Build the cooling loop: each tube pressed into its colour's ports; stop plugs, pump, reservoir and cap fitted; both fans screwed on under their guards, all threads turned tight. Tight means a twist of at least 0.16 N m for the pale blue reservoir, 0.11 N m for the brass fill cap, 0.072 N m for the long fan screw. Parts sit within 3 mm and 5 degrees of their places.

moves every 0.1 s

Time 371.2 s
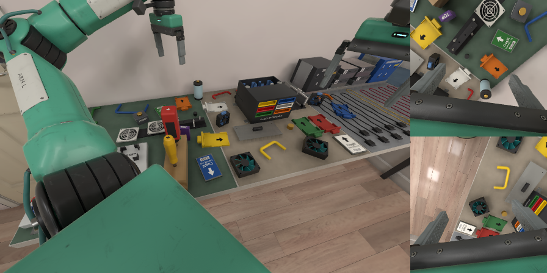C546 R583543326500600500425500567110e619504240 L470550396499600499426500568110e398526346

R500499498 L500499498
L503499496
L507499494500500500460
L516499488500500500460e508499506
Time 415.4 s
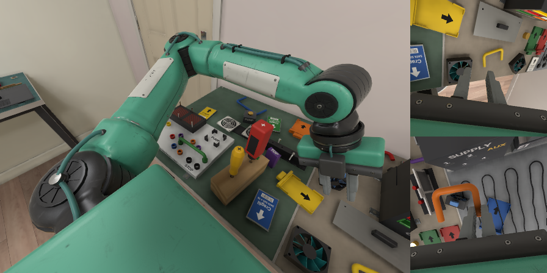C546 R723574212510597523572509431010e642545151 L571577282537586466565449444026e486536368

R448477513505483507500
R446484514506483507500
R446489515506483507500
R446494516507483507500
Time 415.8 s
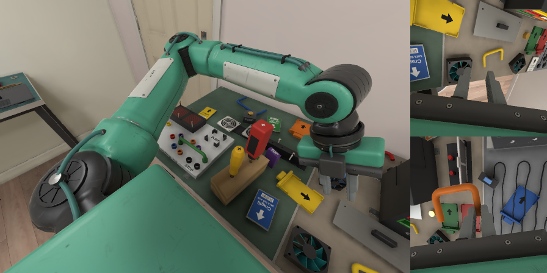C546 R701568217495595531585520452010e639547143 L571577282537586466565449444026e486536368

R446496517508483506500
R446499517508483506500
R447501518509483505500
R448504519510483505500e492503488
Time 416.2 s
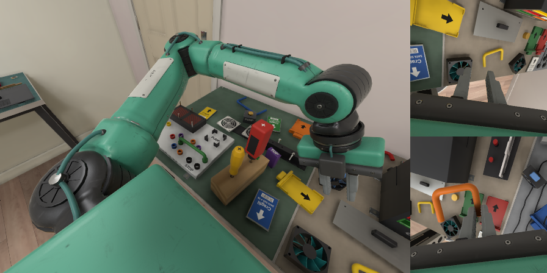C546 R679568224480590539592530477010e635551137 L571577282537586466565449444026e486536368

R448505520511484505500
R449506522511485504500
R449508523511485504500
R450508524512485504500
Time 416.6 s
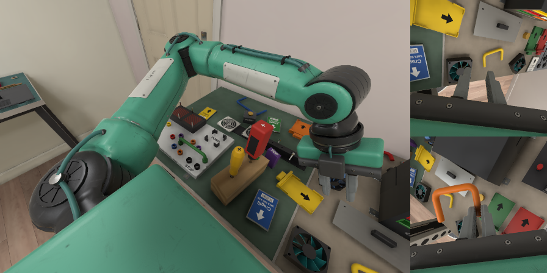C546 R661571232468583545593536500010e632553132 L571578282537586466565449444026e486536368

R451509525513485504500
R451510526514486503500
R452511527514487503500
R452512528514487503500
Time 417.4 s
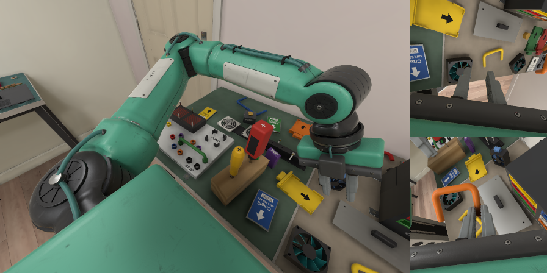C546 R619581256441558557580530552010e633556133 L571578282537586466565449444026e486536368

R455514533516490501500e513499520 Le500500500
R455514533517491501500
R455513534518491501500
R456514534517492501500
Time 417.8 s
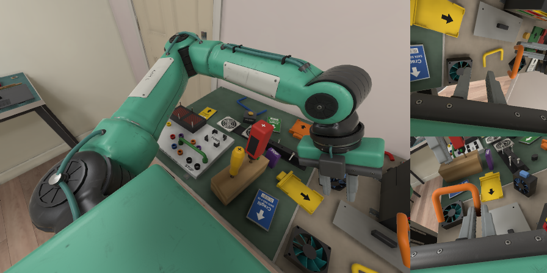C546 R603586268433544560572518567010e639556143 L571578282537586466565449444026e486536368

R457513534517493501500
R461510531516495501500
R467507526513496500500e512513533
R476502519509498500500e508509526
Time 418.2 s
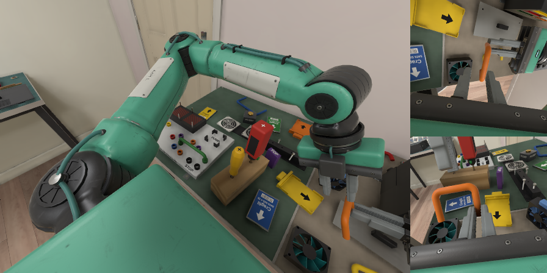C546 R585591282427530562565502576010e645562157 L571578282537586466565449444026e486536367

R485499511505499500500e505504515
R492498505
hold
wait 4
R500500499
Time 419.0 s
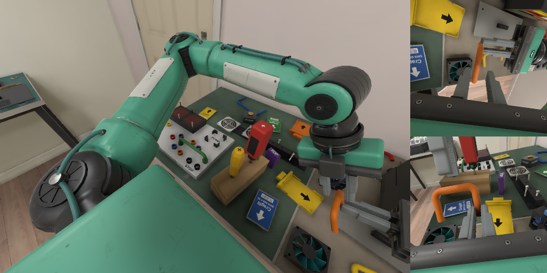C546 R583591284427528562565500576010e646563161 L571578282537586466565449444026e486536367

hold
R499500500
hold
hold
L500504498
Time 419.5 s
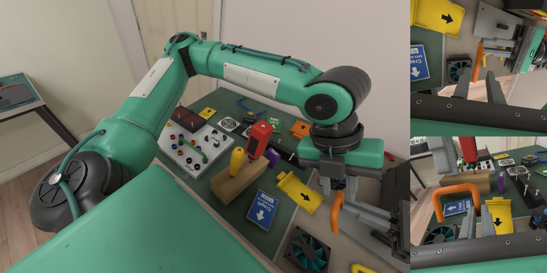C546 R583591284427528562565500576010e646563161 L571578282538586466565449444026e486536367

L501509497500501499500
L502512496
L503512496
L503509496
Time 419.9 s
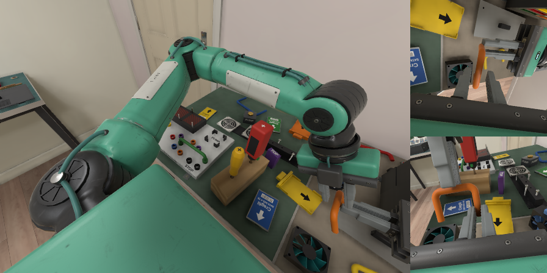C546 R583591284427528562565500576010e646563161 L573583280538586465564449443026e488539367

L502506497
L500503498
L499501499
L499500499
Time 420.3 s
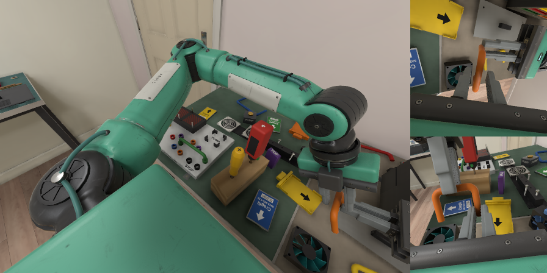C546 R583591284427528562565500576010e646563161 L573585280538586465564449443026e490540367

L499500500500500500474
hold
L499499500
hold
hold
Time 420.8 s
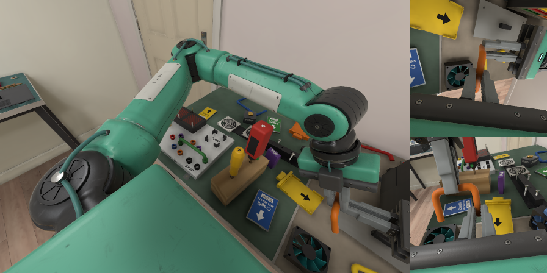C546 R583591284427528562565500576010e646563161 L573585280538586465565449443010e490540367

hold
R499499500500500500514 L499499500500500499500
hold
hold
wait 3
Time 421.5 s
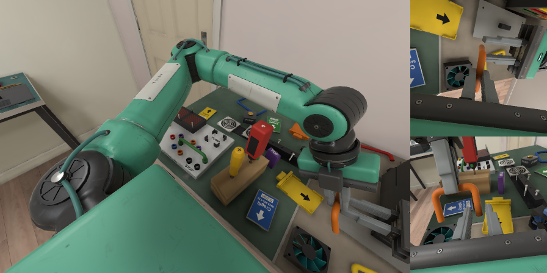C546 R583591284427528562565500576024e646563160 L573585280538586465564448443010e490540367

R503497496 L494491503
R509495490 L490482507
R520491482498500497500 L487475509e483490503
R529489474495500494496 L486471511e481487502
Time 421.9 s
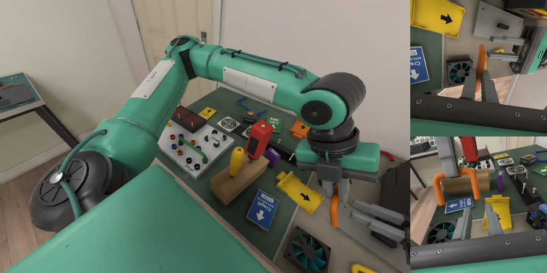C546 R586590281427528562565500576024e644562155 L571580282538586465564448443010e485537368

R537487469492500492500 L483463514e476486503
R541487467490500490500 L479458517e473488503
R543487467489500489500 L477455519e471487502
R544487468489500489500 L476455519500500501500e471487501
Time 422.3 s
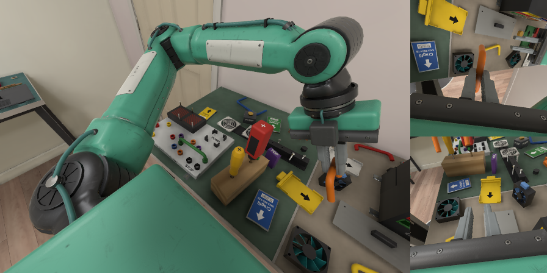C546 R605584267433547557565501576020e639556142 L563562289539586466564448443010e473531369

R546487469489500488500 L474456520e472489500
R547488470488500487500 L473458521501500501500e472491500
R549488472488500487500 L470461524502500502500e471491499
R551488475487500487500 L467465526502500502500e469494499
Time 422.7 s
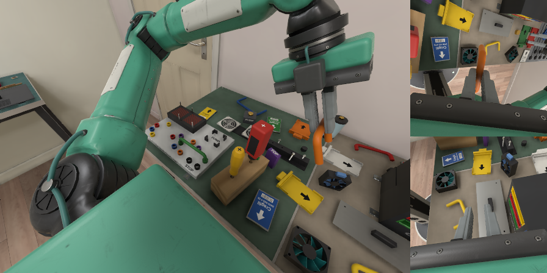C546 R626579254443566549566501575020e636554137 L552544299537587467565450443010e461526369

R553489479487500486500 L462474528503501503500e466498499
R554489484487500485500 L458484530504500505500e464502499
R555491489486501485500 L455497531505500506500e463509499
R556492494486501485500 L455508531506500507500e460513499
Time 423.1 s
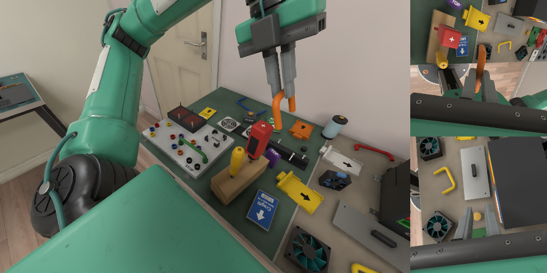C546 R649575246459584535567502574020e639550143 L535536311532590471568457440010e445527368

R556494501486500485500 L456519530506500507500e461516497
R556496507486500485500 L458525528506500507500e462519496
R556498513487501485500 L459531526507500508500e463520495
R556500517487501485500 L460533525507500508500
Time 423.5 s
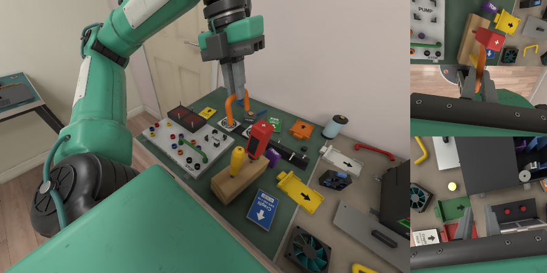C546 R674573248478596517568503573020e645544158 L517546323522595480571470437010e428534366

R554504521487500485500 L462535523506500507500
R552508524488500485500 L464537522506500507500
R550512526489500486500e506488555 L465538521506500507500
R548516528489501486500 L466538520506499506500
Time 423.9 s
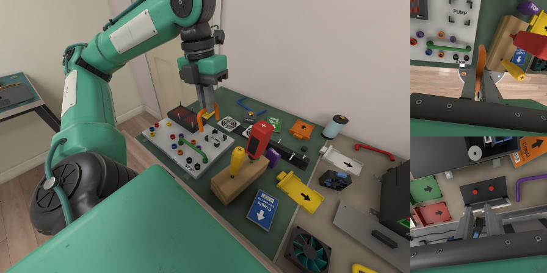C546 R696577257497600500569502572020e649539180 L501562332512599488574483435010e412544361

R544521528490501487500 L467540519506499506500
R540529527491500488500 L469541519506500506500
R535538523492500490500 L472543517505500506500
R528543519494500492500 L476544514505500505500
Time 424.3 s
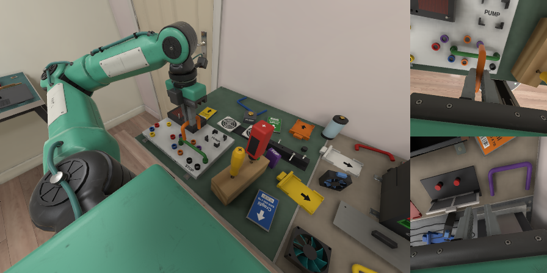C546 R712586267511599488570501571020e649541202 L490578340505600495575493434010e398552353

R518543513496499494500 L483541509504500503500
R510539508498499496500 L491536504
R504530504 L496526500501500501500
R501521502 L499516499
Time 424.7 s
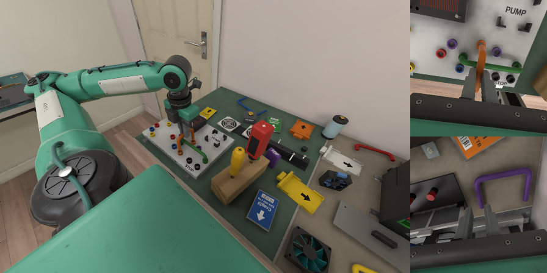C546 R719605272517597483570500571020e648549211 L483596343500600499575499434010e391556347

R500510500500500499500 L500506500
hold
L499499499
hold
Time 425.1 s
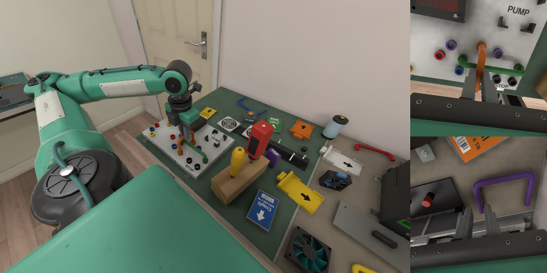C546 R719608272518597483571500571020e648550211 L483598343500600499575499434010e391556347

hold
hold
L500499499
L501499499
R499499498
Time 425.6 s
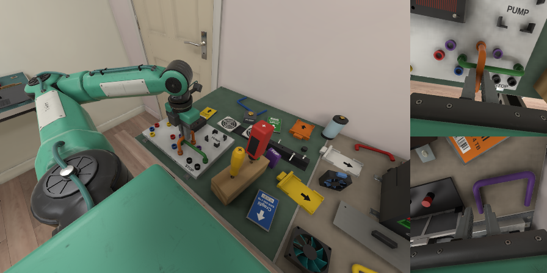C546 R719608272518597483570500571020e648550211 L484598343500600499575499434010e391556348

hold
hold
hold
L499500499
L498501500
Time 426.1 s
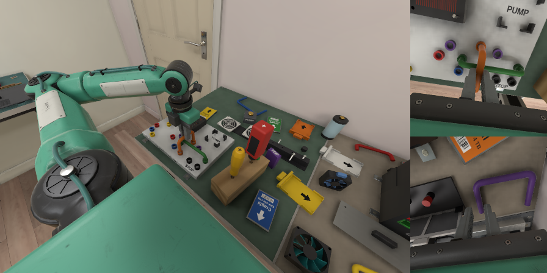C546 R719608272518597483570500571020e648550211 L484598343500600499575500434010e391556348

L498502500
L499503499
L500504499
L500504499
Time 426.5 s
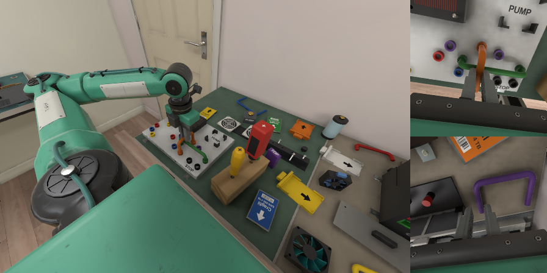C546 R719608272518597483570500571020e648550211 L483599343500600499575500434010e391556347

L500505499
L499505499
L499505499
L500505499
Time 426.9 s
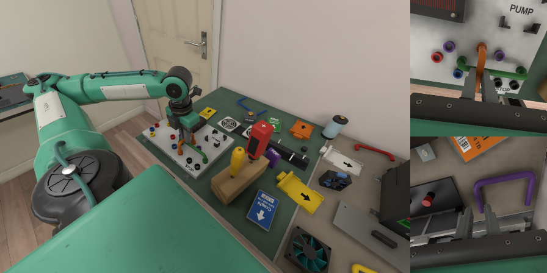C546 R719608272518597483570500571020e648550211 L483601343500600500575499434010e390556347

L500499499
hold
hold
hold
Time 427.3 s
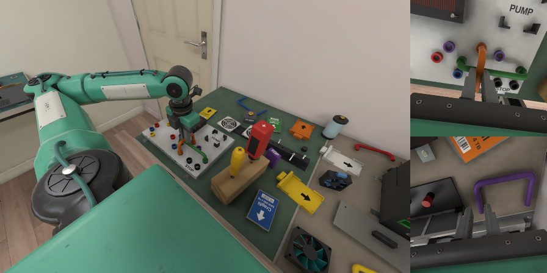C546 R719608272518597483570500571020e648550211 L483601343500600499575499434010e391556347

hold
hold
L499504500
L499508500
L499511500
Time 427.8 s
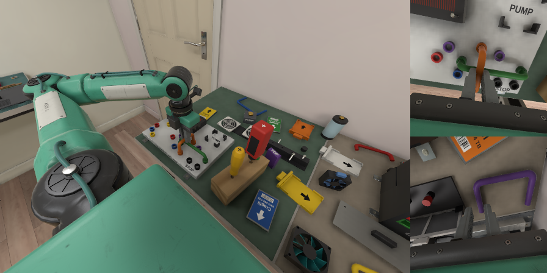C546 R719608272518597483570499571020e648550211 L483602343500600499575499434010e390556347

L499513500
hold
hold
L500508499
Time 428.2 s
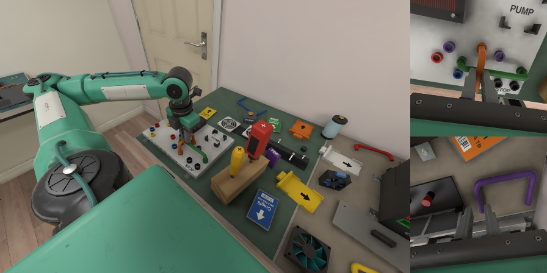C546 R720608272518597483570499571020e648550212 L483602344500600500575500434010e390556348

L499503499
L499501499
L500499499499500500510
L500499499500500500509
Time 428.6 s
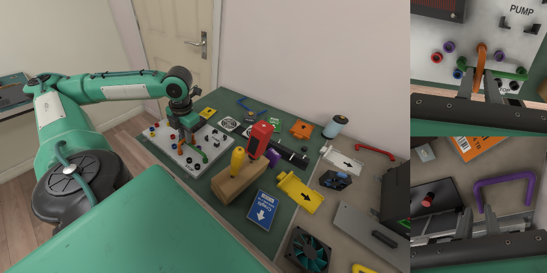C546 R719608272518597483570500571020e648550211 L483602343500600499575499434019e390556347

hold
L499499499
hold
hold
R500505499 L499493499
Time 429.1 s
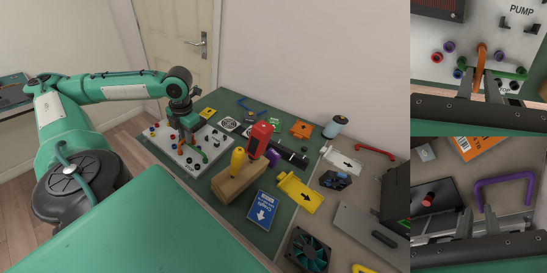C546 R719608272518597483570499571020e648550211 L483601343500600500575500434019e391556347

R501512499 L500486499
R501517499500499500500 L500479499
R501517498 L500475499
R500513498 L499477499
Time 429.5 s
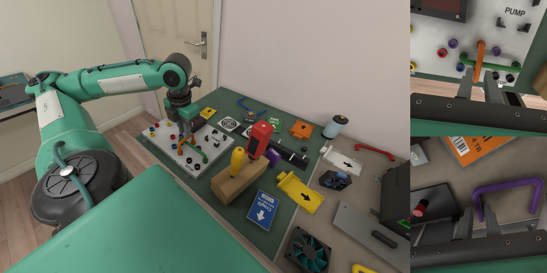C546 R720615272518597483570500572020e648553211 L483592343500600500575500434019e392556348

R499509499 L499482499
L500490500
hold
L499500499
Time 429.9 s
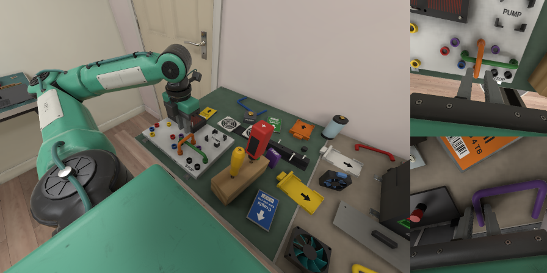C546 R720616272518597483570500572020e648554211 L483589343500600500575500434019e393555349

R499499499500500500480
hold
hold
hold
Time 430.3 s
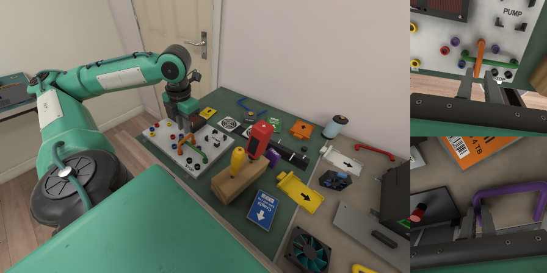C546 R720616272518597483570500572010e648554212 L483589343500600500575500434019e392555349

hold
hold
R500494499
R500485499
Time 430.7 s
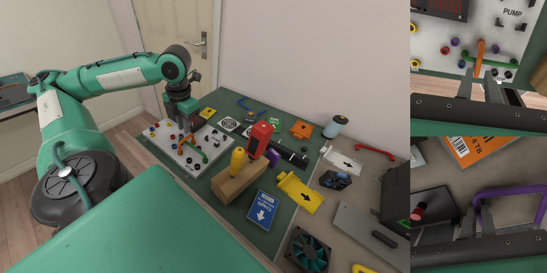C546 R720615272518597483570500572010e648554212 L483589343500600500575500434019e392555349

R499471499
R498460499
R496451499
R491448499501500501500 L500498499
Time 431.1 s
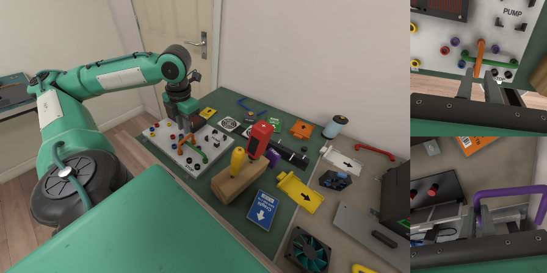C546 R719598272518597483570499572010e648547211 L483589343500600500575500434019e392555349

R482449500501499503500 L500493499
R472454501502498506500 L501486499
R461462502503497508500 L504474497499500499500
R453470503503496509500 L510464494499499498500
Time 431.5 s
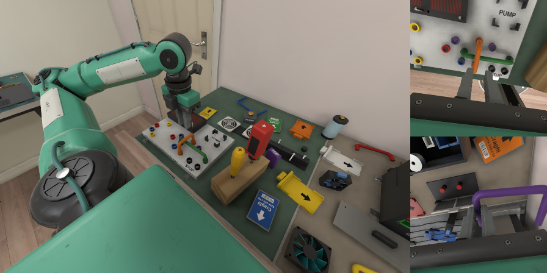C546 R708581273512598486568502574010e648538204 L484583343501600499575499434019e395554350

R448477503503496510500 L519459490499498497500
R446482504504496511500 L528459486498498495507e535482522
R444486504505496511500 L535462482497497494500
R443488504505495511500e501499484 L539467480496496493500
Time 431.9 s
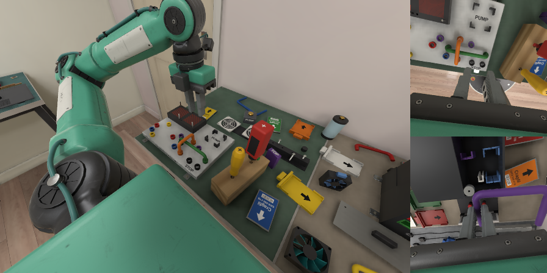C546 R686573274499600492562507578010e649536195 L495566338507600497577492437026e408548359

R443490504505495511500e500499485 L542473478496496493500
R442491504505495511500 L544477477496496492500
R442492504505496511500 L546480476496496492500
R442493504505496512500 L548483476495496492500
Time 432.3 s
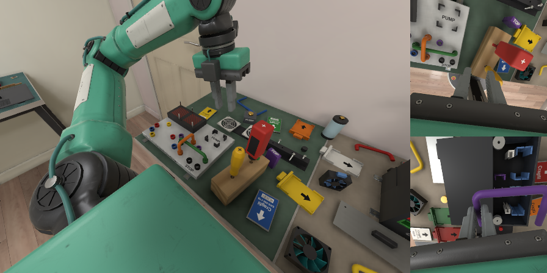C546 R659568276483599499554510583010e649536189 L517555327520598491580479443026e427540367

R441494504506495512500 L548487476495496491500e542486508
R441494505506495511500 L548489476495496491500
R441494505506496511500 L548491475495495491500
R442495505506496511500e501505498 L549493475495495491500
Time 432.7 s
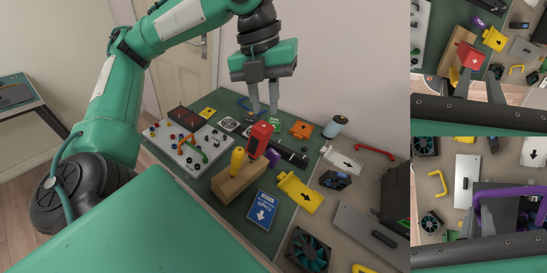C546 R637566278470595504547511587010e649538186 L536551318531594486580467450026e445535370

R442496505507496511500e500502498 L550495476494496491500
R441496505507496510500 L550497475494496491500e540495500
R441497505507496510500 L549500476494496492500e540497499
R441497505507496511500 L548502476494496492500e539500498
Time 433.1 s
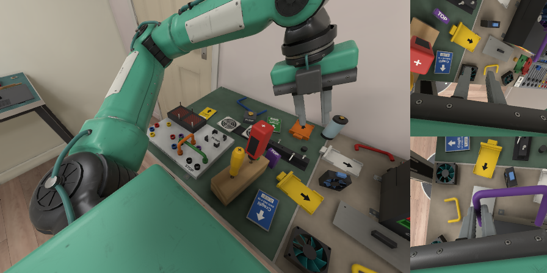C546 R610565280455588512539508592010e649539184 L560551307543588480578452459026e463532370

R441499505507496511500 L548506476494496491500e538505497
R443502505507496510500 L547509477495496492500e538507496
R452507504506497508500 L540513481495496493500e532509496
R464511503505498507500 L531516485496497494500
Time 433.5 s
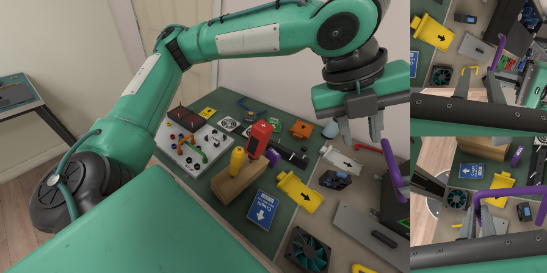C546 R591566281445582516534505594010e649542187 L577554299552582476575443467026e479533368

R478513502 L518515492
R490512501 L507512496499499498500
R497507500 L501507499
L499502500500500499500
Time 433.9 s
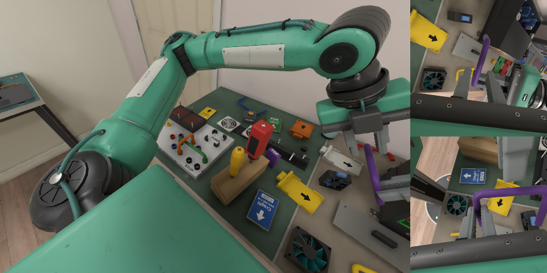C546 R585570282441579517533504594010e650545187 L582559296555579475573439470026e483537368

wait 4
L498499500
hold
L498499500
hold
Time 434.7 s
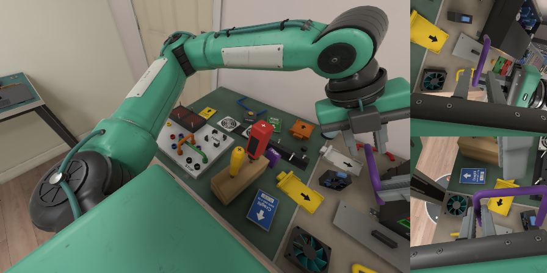C546 R585570282441579517533504594010e650545187 L582559296556579475573439469026e483537368

hold
hold
L503503498502503499500
L507507497503506498500
L509510496503505498500
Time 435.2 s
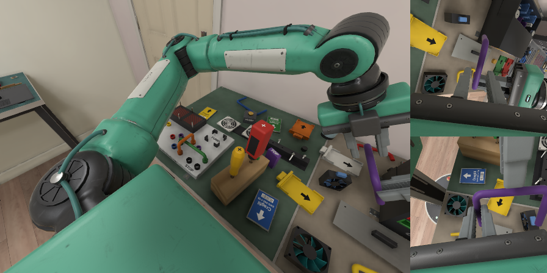C546 R585570282441579517533504594010e650545187 L584561296556579475571439465026e484538368

L509511496502503499500
L507509496
L504507497
L502503498500500499500
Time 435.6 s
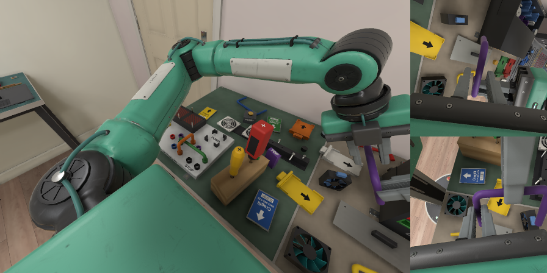C546 R585570282441579517533504594010e650545187 L587565294556579475569439462026e487540368

L500501498
L499500499
hold
L499499500500500500474
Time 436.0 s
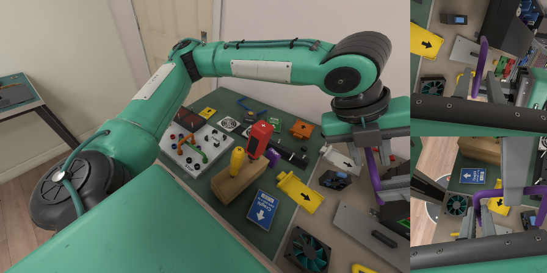C546 R585570282441579517533504594010e650545187 L587566294556579475569439462025e488541368

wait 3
R498499500501500500500
hold
hold
L499500499
hold
R499500500500500500514
